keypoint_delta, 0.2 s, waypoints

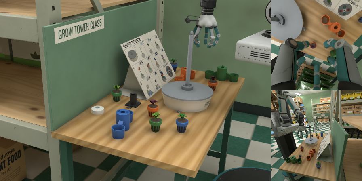R 364 407 1706, 0 100 -1, 80 1 60, 75, tips 0 -45 146, 43 -14 147, 27 37 146, -26 37 146, -43 -14 146. Base. Camera 655, 1 37 93, 100 -2 0

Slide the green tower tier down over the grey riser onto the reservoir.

R522540546501500495499499511t500500500m500500500r500500500l501500500 B500500500
